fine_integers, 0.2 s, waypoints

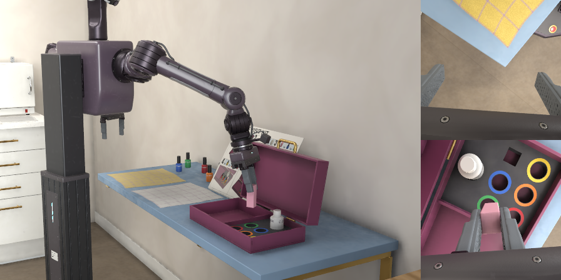R 124 -715 154, 7 -25 -97, -96 -28 0, 21. L 296 269 181, 0 0 -100, -96 -27 0, 110. Base. Camera -1158 -1817 607, 70 70 -18, 71 -71 0
12383,-71544,15360,23706,-17842,3082,2088,29602,26858,18140,24974,-19028,63,11000,0,0,0

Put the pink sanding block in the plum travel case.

11685,-74744,15247,22200,-19456,2989,1872,29607,26888,18136,24962,-19020,79,11000,7,-5,-2
